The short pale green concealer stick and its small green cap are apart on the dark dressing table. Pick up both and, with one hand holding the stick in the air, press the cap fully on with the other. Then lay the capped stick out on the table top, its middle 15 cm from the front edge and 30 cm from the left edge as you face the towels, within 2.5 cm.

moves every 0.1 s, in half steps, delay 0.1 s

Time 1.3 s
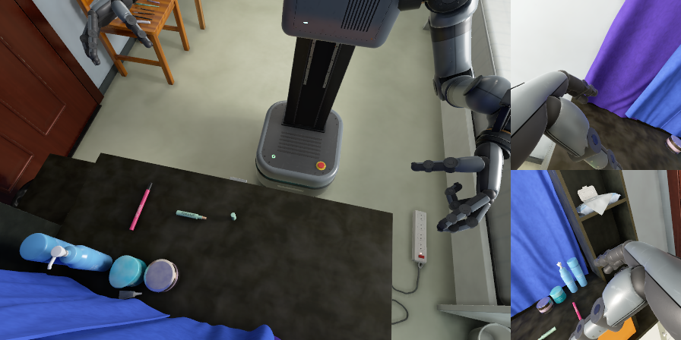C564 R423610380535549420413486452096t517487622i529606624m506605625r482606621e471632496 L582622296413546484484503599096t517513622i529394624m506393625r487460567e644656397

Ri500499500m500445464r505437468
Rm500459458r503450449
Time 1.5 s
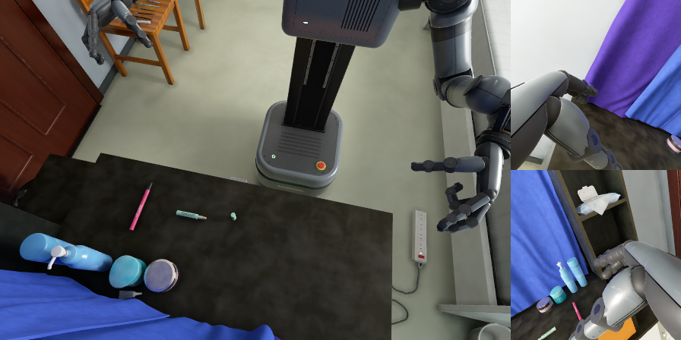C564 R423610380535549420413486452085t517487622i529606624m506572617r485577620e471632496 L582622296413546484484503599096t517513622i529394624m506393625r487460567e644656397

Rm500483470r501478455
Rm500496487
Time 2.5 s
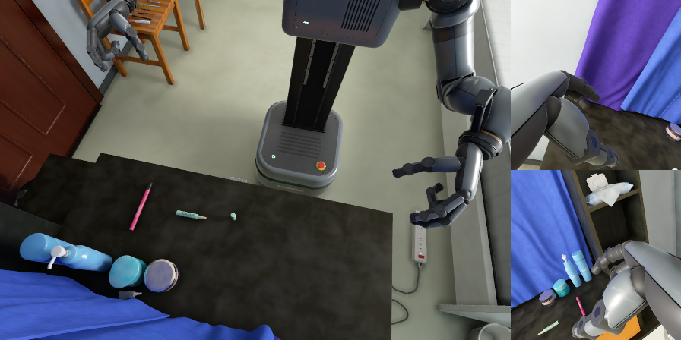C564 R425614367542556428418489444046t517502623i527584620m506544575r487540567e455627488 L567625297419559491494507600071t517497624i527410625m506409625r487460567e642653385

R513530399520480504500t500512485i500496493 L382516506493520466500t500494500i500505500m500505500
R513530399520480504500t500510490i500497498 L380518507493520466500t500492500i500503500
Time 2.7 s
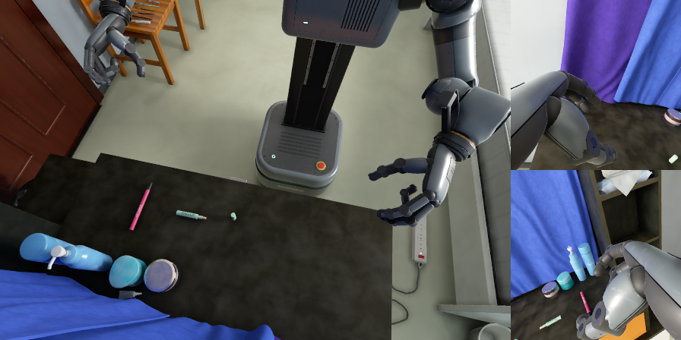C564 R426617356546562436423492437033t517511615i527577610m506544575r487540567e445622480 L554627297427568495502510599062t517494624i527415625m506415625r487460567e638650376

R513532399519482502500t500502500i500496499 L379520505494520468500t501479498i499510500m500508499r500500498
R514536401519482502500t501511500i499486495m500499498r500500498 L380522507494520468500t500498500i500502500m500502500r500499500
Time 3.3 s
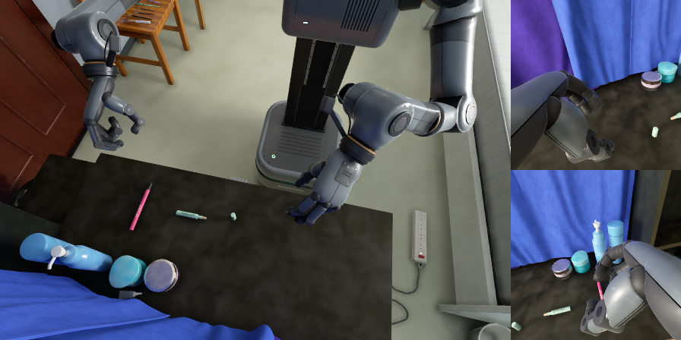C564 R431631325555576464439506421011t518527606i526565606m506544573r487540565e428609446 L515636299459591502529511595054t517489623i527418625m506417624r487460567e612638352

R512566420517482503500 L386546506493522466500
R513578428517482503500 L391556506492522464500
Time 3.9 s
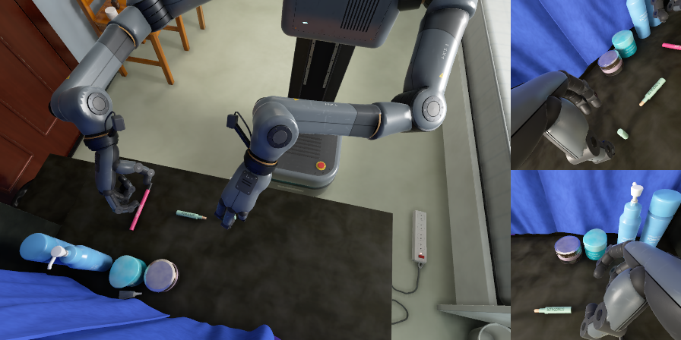C564 R433653306556582487453519414024t517519608i526574609m506544575r487540566e432618421 L486654301497600500552501586055t517489623i527417625m506417624r487460567e586623347

R504518498502498499500 L495524502500504496500
R502508499
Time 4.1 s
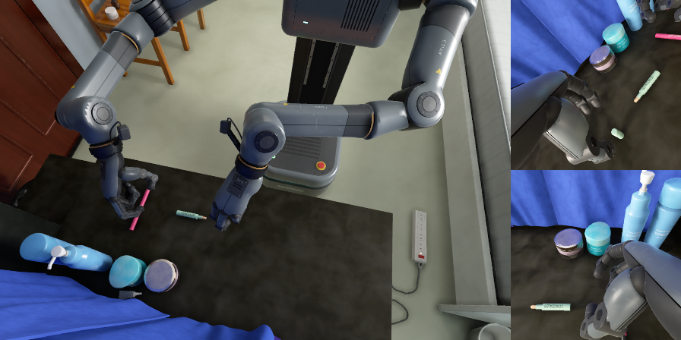C564 R434657306556582489454520413024t517519608i526574609m506544575r487540566e432619420 L485658301500600500554500584055t517489623i527417625m506417624r487460567e585623347

hold
hold
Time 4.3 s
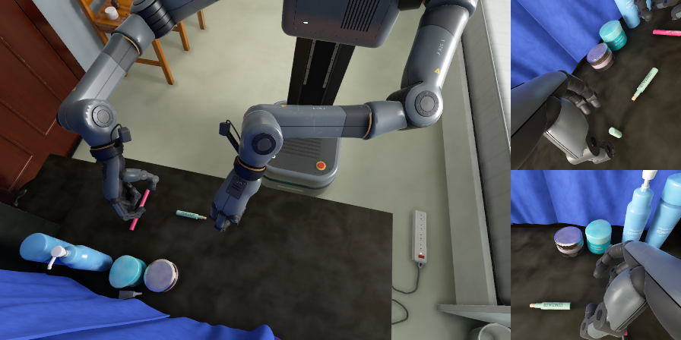C564 R434657306557582489454520413024t517519608i526574609m506544575r487540566e432619420 L485658301500600500554500584055t517489623i527417625m506417624r487460567e585623347

Rt500501500i500499500 L500502500t500498500i500501500
Rt500505500i499495500 L501510502t500493500i499506500m500506500
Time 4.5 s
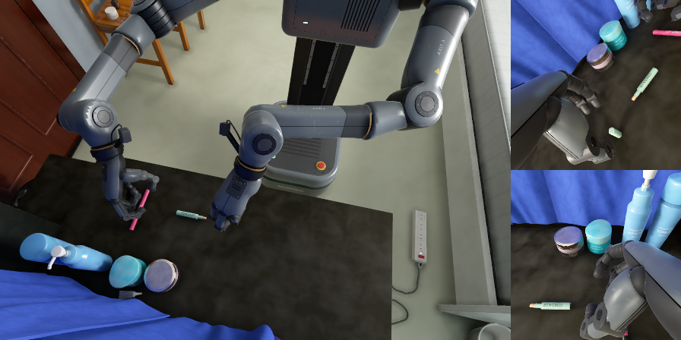C564 R434657306557582489454520413024t517519608i526574609m506544575r487540566e432619420 L485658301500600500554500584055t517489623i527417625m506417624r487460567e585623347

L499520503t500487500i499512500m500512500
Ri499495500 L499526503t500488500i499512500m500512500
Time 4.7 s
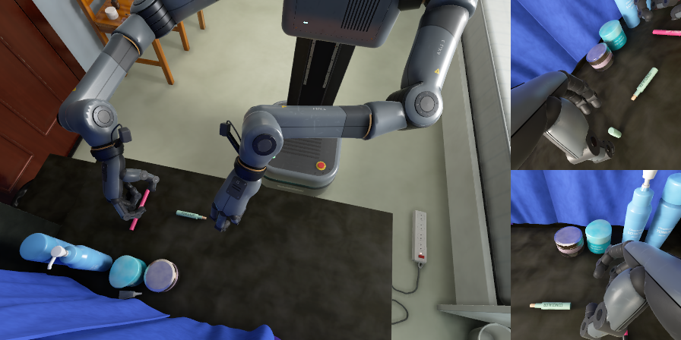C564 R434657306557582489454520413020t517521608i526571609m506544575r487540566e432619420 L485660301500600500554500584048t517485623i526421625m506420624r487460567e585624347

Rt500502500i500496500 L498530501t500490500i499512500m500512500
L500532500t500492500i500505500m500505500
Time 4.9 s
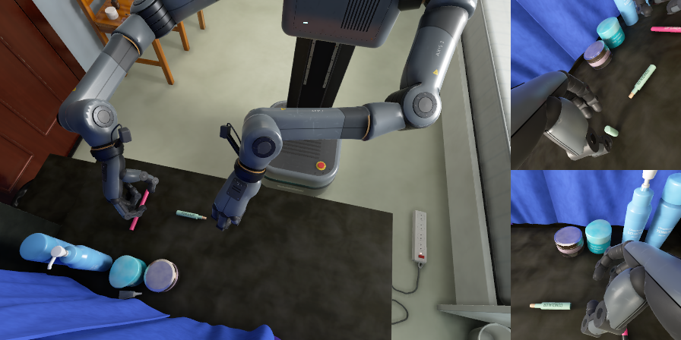C564 R434657306557582489454520413016t517523608i526568609m506544575r487540566e432619420 L485663301500600500554500584031t517477623i526430625m506429625r487460567e585625348

Rt500502500 L501530502t500498500i500505500m500505500
Rt500500499i500498499 L501528502t500497500m500503500
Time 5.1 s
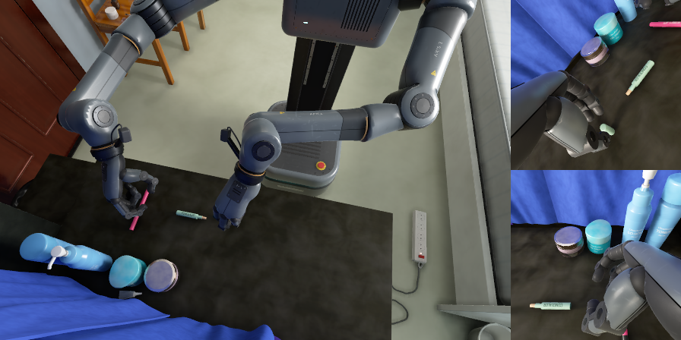C564 R434657306557582489454520413015t517524608i526566609m506544575r487540566e432619420 L484667301500600500554500584023t517473624i525433625m506433625r487460567e585626349

Rt501506498i500492497m500500498r500500498 L500524500t500497499i500504499m500503499
Rt500500499i500499500m500501500r500500501 L500518500t501483495i499509497m500508497r500500497
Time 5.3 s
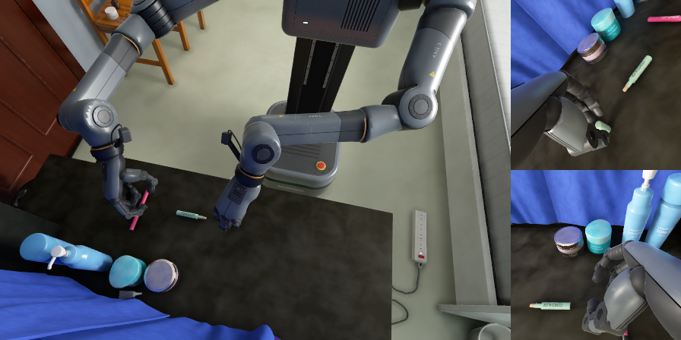C564 R434657306557582489454520413013t517525607i526565609m506544575r487540566e432619420 L484670301500600500554500584020t517472624i525436625m506435625r487460567e585627349

Rt501506499i500496498m500500498r500500499 L500512500t500498500i500501500m500501500r500500499
Rt499499501i500505501m500500501r500500501 Lt501491498i500504499m500504499r500500499
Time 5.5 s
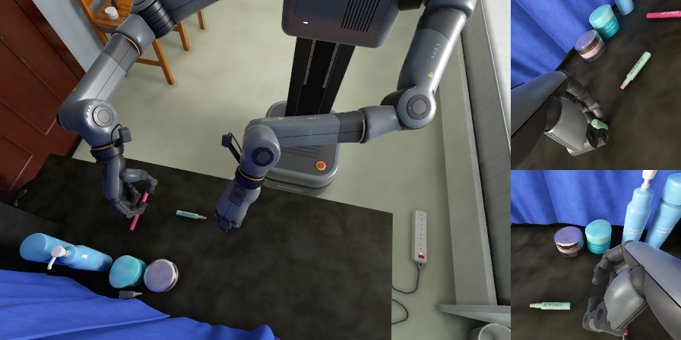C564 R434657306557582489454520413010t518527606i525562608m506544574r487540566e432619420 L484672301500600500554500584007t518464621i525441623m506439623r487460565e584628350

Lt499508503i500495502m500496502r500500502
Li500496501m500497501
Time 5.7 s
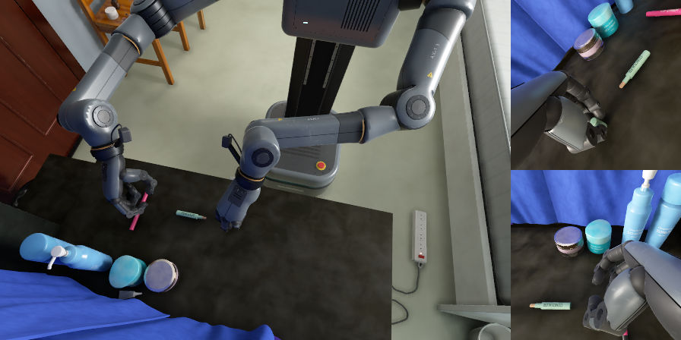C564 R434657306557582489454520413009t518528607i526564608m506544574r487540566e432619420 L484672301500600500554500584006t518463622i525441623m506439623r487460565e584628350

Ri500501501 Lt499507502
Lt500497500i500503500m500503500
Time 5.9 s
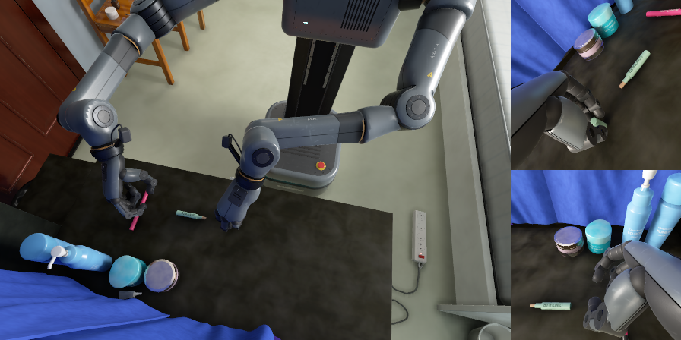C564 R434657306557582489454520413012t517527607i526566608m506544575r487540567e432619420 L484672301500600500554500584016t517469624i525437625m506436624r487460567e584628350

Lt500493500i500505500m500505500
Li500505500
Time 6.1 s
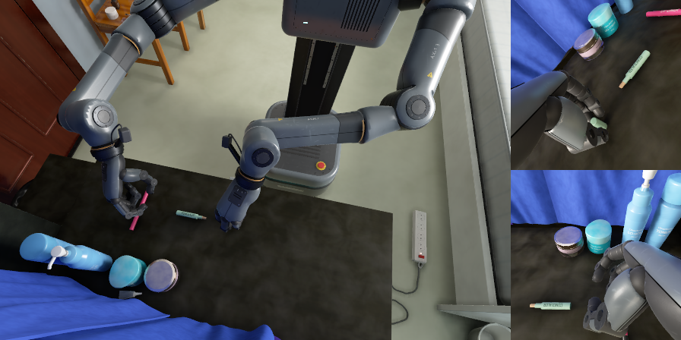C564 R434657306557582489454520413012t517527607i526566609m506544575r487540567e432619420 L484672301500600500554500584013t517468624i525438625m506438624r487460567e584628350

Lt500494500i499505500m500505500
Lt500494500i499505500m500505500
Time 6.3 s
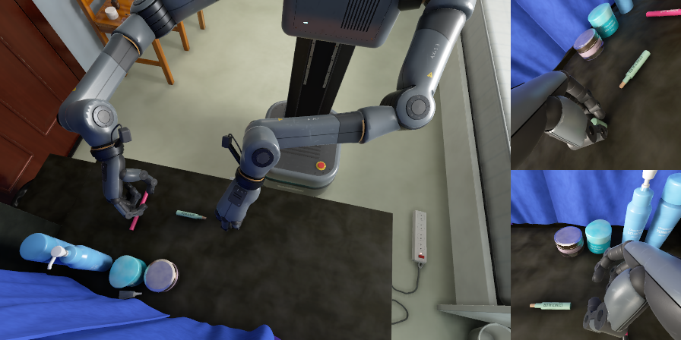C564 R434657306557582489454520413012t517527607i526566609m506544575r487540567e432619420 L484672301500600500554500584006t517464624i525441625m506441625r487460567e584628350

Lt500499500m500501500
Lt501495498i500502499m500501499r500500499
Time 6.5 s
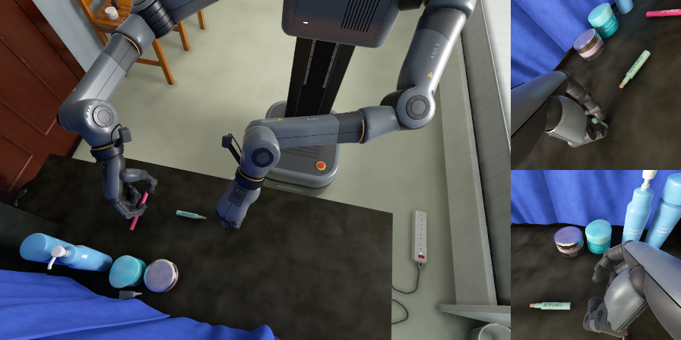C564 R434657306557582489454520413012t517527607i526566609m506544575r487540567e432619420 L484672301500600500554500584004t517463625i524443625m506442625r487460567e584628350

Lt501490496i500503498m500503498r500500497
R502500499501500502500 L502498499t501489496i500504498m500504498
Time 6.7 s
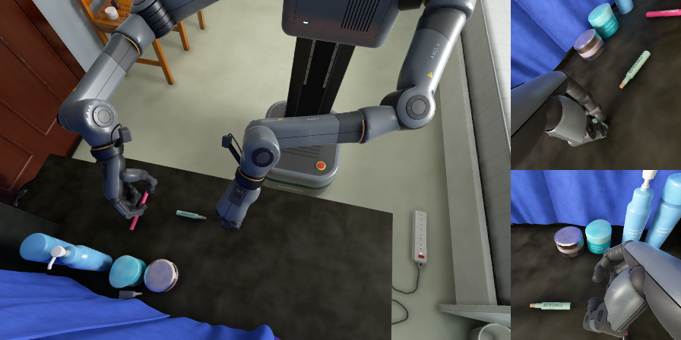C564 R434657306557582489454520413012t517527607i526566609m506544575r487540567e432619420 L484672301500600500554500584003t517463624i524443625m506442625r487460566e584628350

R506500499501500506500 L502486499499500503500t501490497i500506498m500505498r500500497
R513500499501500513500 L506472499500500504500r500500497
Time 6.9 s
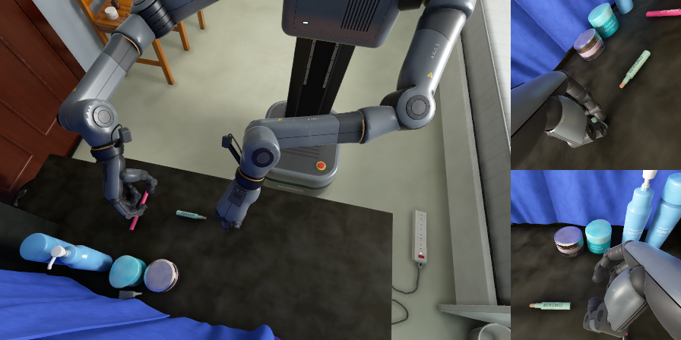C564 R434657306556582489454520413012t517527607i526566609m506544575r487540567e432619420 L484671301500600500554500584002t517461623i524443625m506442625r487460564e585628349

R521500497504500518500 L514454496501500513500r500500497
R526502495505500524500 L523440492504500522500r500500497e549502486
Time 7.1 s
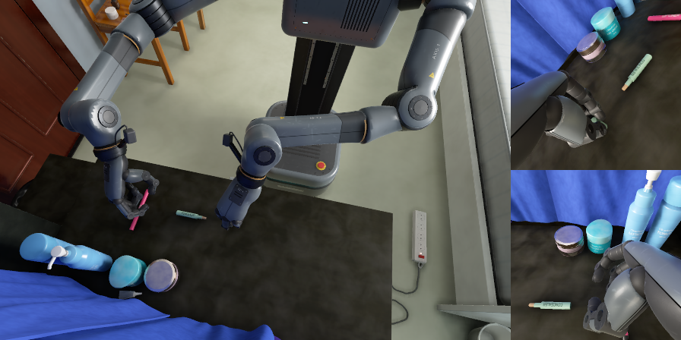C564 R435658306551585490453518414012t517527607i526566609m506544575r487540567e432617420 L485668301497600500554501584002t517461624i524443625m506442625r487460562e588628349

R528506494505500526500 L529440491507500530500e561508490
R531506495505500526500 L531446490507500534500r500499497
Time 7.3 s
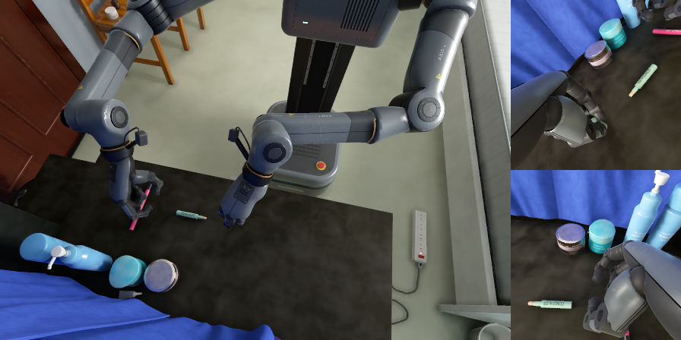C564 R438658305543590491451515414012t517527607i526566609m506544575r487540567e431615419 L488660300487599502553506584002t517461624i524443625m506442625r487460560e595629347

R531508495506500528500 L530452488507498534500
R531510495506500528500 L528460489507498534500
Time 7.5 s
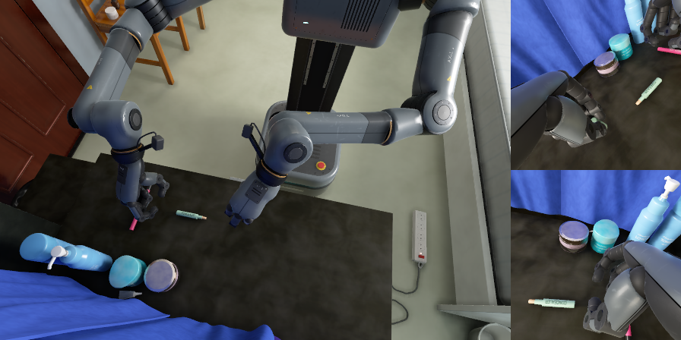C564 R441659304533594493450511414012t517527607i526566609m506544575r487540567e431613417 L491655299474596504552511585002t517461624i524443625m506442625r487459559e601631348

R531514495505500526500 L528466489507500534500r500499498
R531520495505500526500 L527468492507500534500
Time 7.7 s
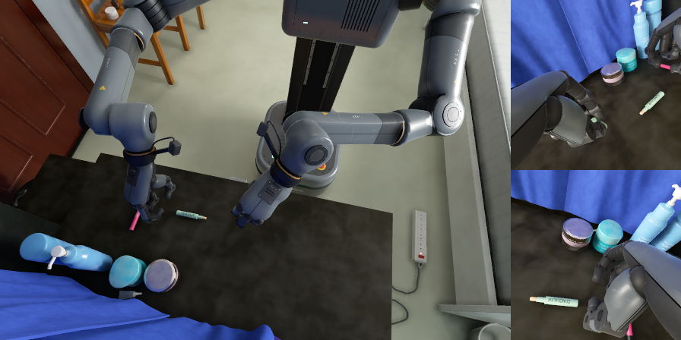C564 R444661304523597495448508415012t517527607i526566609m506544575r487540567e431612415 L493650298461592506550515585002t517461624i524443625m506442625r487459558e607634350

R532528494505500526500 L525472493505500535500
R532534494506500523500 L523478492504500533500
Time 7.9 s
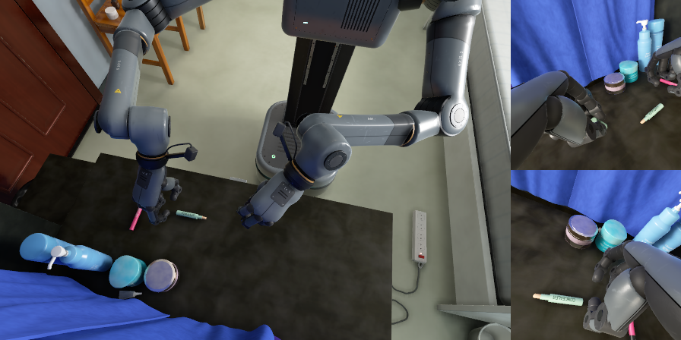C564 R447663303513599497448504415012t517527607i526566609m506544575r487540567e432613412 L496646297450586508548520586002t517461624i524443625m506442625r487458557e612637352

R526538495505500520500 L518484492505498531500
R516538497502500514500 L513488494506498528500
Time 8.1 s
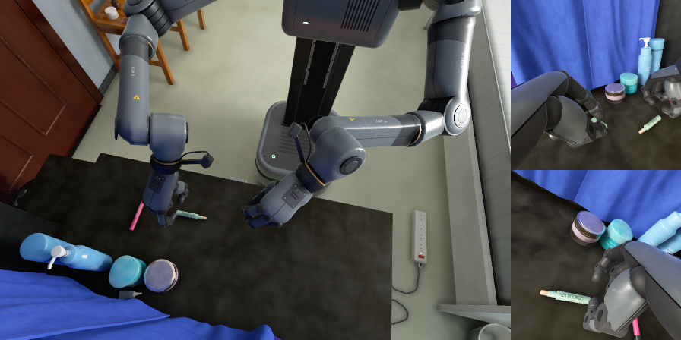C564 R450668303505600499447502415012t517527607i526566609m506544575r487540567e434614409 L498644296439579509545524586001t517461624i524445624m506442625r486458556e615640355

R509530500 L505496498505500520500i500502499r500499500
R504520500 L500500500501500513500
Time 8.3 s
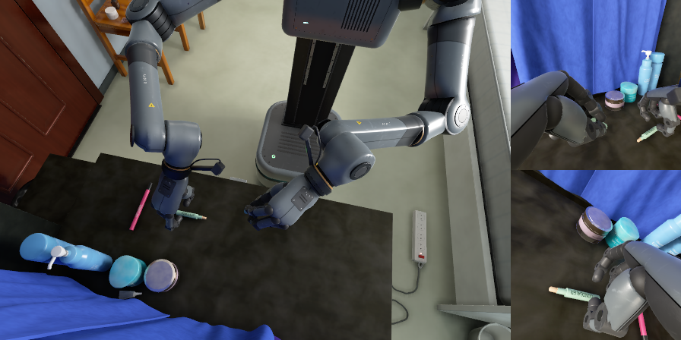C564 R452672302500600500447500415012t517527607i526566609m506544575r487540567e435615408 L499643296432572511542527587000t517460624i524446624m506441625r486458556e616642357

L498502501501500506500
R500504500
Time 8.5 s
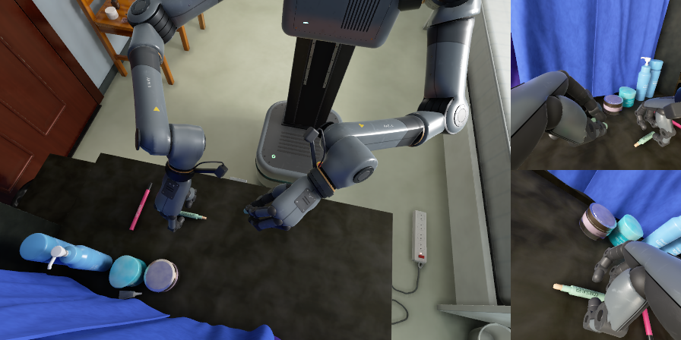C564 R452673302500600500447500415012t517527607i526566609m506544575r487540567e435616408 L499643296429570511541528587000t517460623i524446624m506441625r486457556e616643358

hold
hold
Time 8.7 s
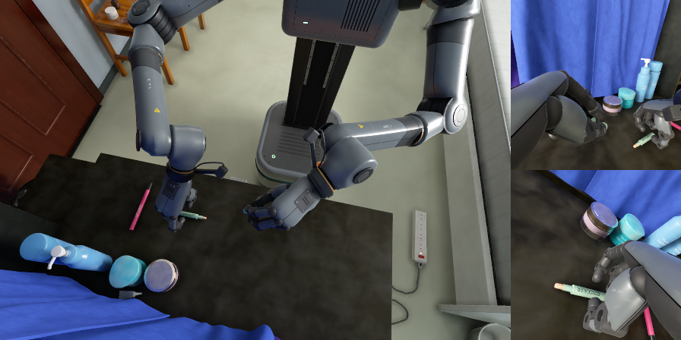C564 R452674302500600500447500415012t517527607i526566609m506544575r487540567e435616408 L499643296429570511541528587000t517460623i524445624m506441625r486457556e616643358

hold
hold
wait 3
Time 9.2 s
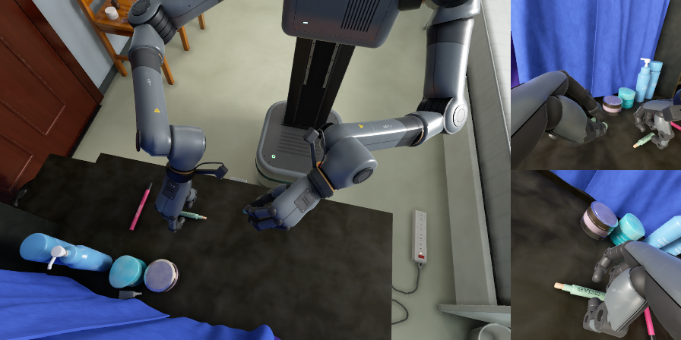C564 R452674302500600500447500415012t517527607i526566609m506544575r487540567e435616408 L499643296429570511541528587000t517460623i524445624m506441625r486457556e616643358

hold
R501500502
R501504502
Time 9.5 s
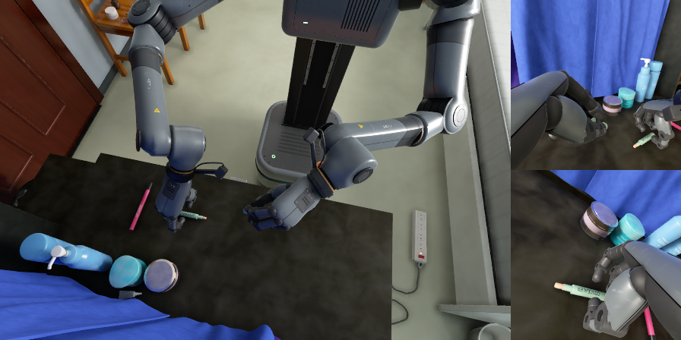C564 R452674302500600500447500415012t517527607i526566609m506544575r487540567e435616408 L499643296429570511541528587000t517460623i524445624m506441625r486457556e616643358

R500508500 Lt500492497i500501500m500507496
R500510500
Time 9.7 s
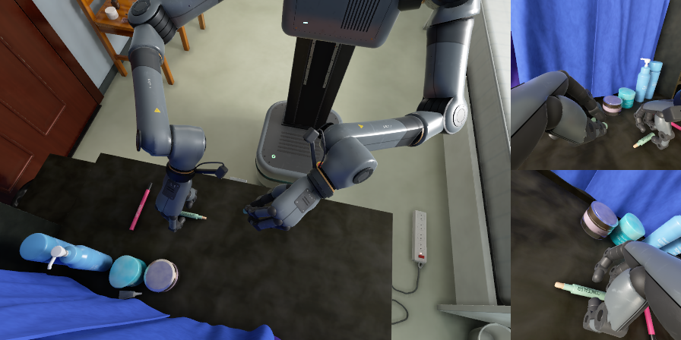C564 R452674302500600500447500415012t517527607i526566609m506544575r487540567e435616408 L499643296429570511541528587000t517460623i524445624m506441625r486457556e616643358

R500508500
R500508500
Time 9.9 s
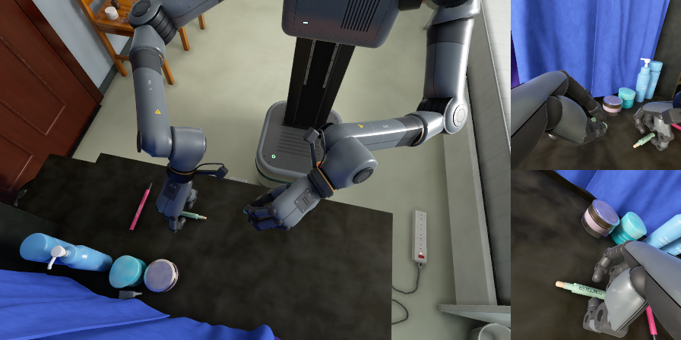C564 R452675302500600500447500415012t517527607i526566609m506544575r487540567e435616408 L499643296429570511541528587000t517460623i524445624m506441625r486457556e616643358

R500508500
R501508502
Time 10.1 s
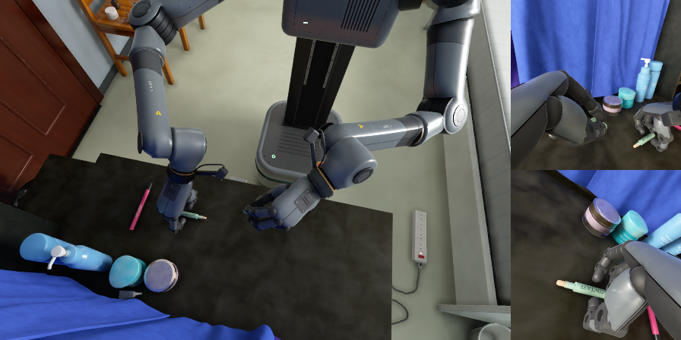C564 R452676302500600500447500415012t517527607i526566609m506544575r487540567e435617408 L499643296429570511541528587000t517460623i524445624m506441625r486457556e616643358

R502506499
R502506499
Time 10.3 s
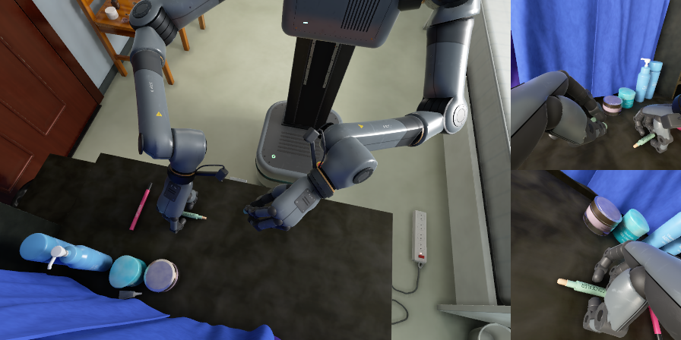C564 R452677303500600500447500415012t517527607i526566609m506544575r487540567e435617408 L499643296429570511541528587000t517460623i524445624m506441625r486457556e616643358

R500508500
R500500500
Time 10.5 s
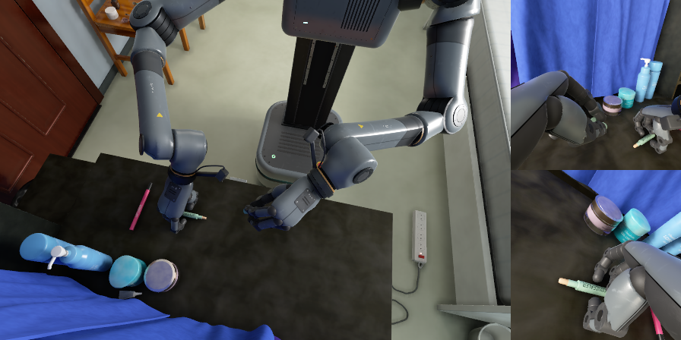C564 R452678302500600500447500415012t517527607i526566609m506544575r487540567e435617408 L499643296429570511541528587000t517460623i524445624m506441625r486457556e616643358

hold
hold
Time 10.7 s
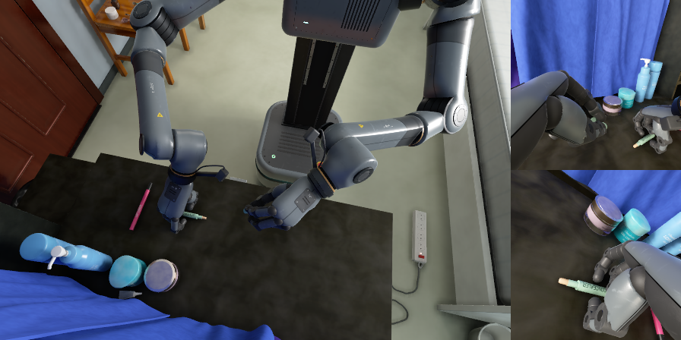C564 R452678302500600500447500415012t517527607i526566609m506544575r487540567e435617408 L499643296429570511541528587000t517460623i524445624m506441625r486457556e616643358

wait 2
Ri500501500
Ri500500501
Rt500505500i499495500 Lt500490497i500503499m500510496
R501502502 Lt500489496m500510495
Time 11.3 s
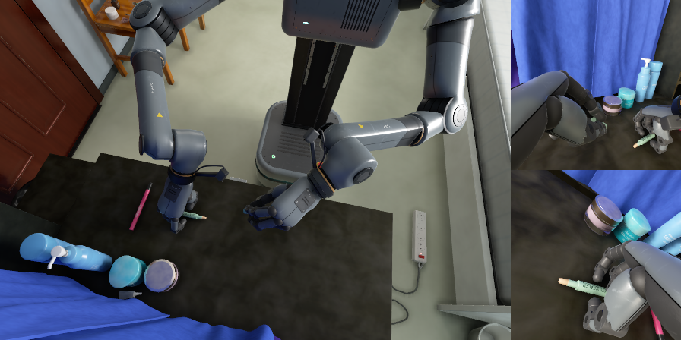C564 R452677302500600500447500415012t517527607i526566609m506544575r487540567e435617408 L499643296429570511541528587000t517460623i524445624m506441625r486457556e616643358

Ri499495500
Ri499495500 Lm500509496
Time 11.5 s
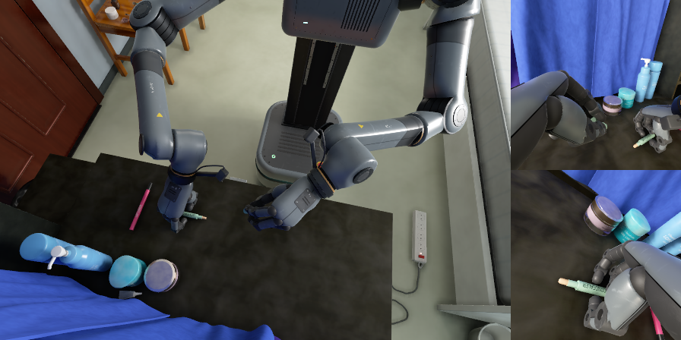C564 R452678302500600500447500415006t517531607i525561609m506544575r487540567e435617408 L499643296429570511541528587000t517460623i524446624m506441625r486457556e616643358

Ri499495500
Rt500501500i499495500
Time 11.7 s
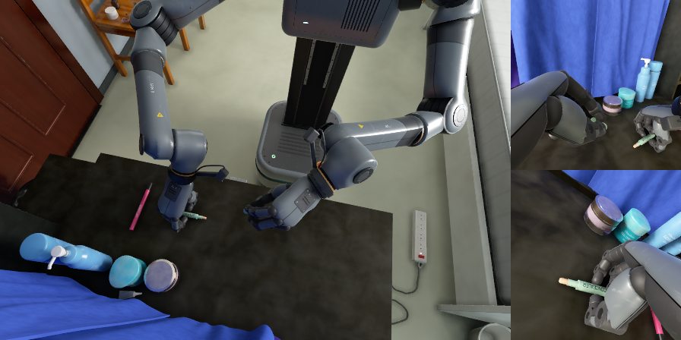C564 R452678303500600500447500415003t517532607i525559609m506544575r487540567e435617408 L499643296429570511541528587000t517460623i524446624m506441625r486457556e616643358

Rt500503500i500498500
Rt501501499i500499499
